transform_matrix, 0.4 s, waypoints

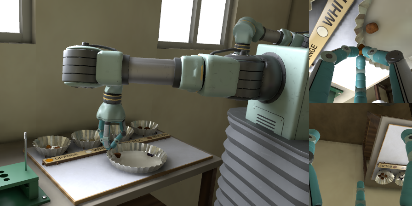R 448 -65 259, 0 0 -100, 0 100 0, 142, tips 0 -82 147, 71 41 147, -71 41 147. L 382 449 72, -1 1 -100, 5 -100 -2, 7, tips 0 12 146, 10 -6 145, -10 -5 145. Base. Camera -560 646 468, 91 -33 -24, -32 -94 9
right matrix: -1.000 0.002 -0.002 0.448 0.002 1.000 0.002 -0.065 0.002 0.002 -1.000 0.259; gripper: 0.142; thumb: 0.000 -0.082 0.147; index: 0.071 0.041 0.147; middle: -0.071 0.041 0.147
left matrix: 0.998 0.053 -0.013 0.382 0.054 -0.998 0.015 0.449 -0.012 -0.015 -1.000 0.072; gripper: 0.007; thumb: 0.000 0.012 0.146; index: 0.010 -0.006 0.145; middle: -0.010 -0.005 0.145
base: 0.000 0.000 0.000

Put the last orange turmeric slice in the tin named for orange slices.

right matrix: -1.000 0.002 -0.004 0.448 0.002 1.000 0.002 -0.064 0.004 0.002 -1.000 0.258
left matrix: 0.972 0.227 -0.051 0.460 0.223 -0.972 -0.072 0.583 -0.066 0.059 -0.996 0.073; gripper: 0.000; thumb: 0.000 0.009 0.145; index: 0.006 -0.004 0.143; middle: -0.007 -0.004 0.143
base: 0.000 0.000 -0.001
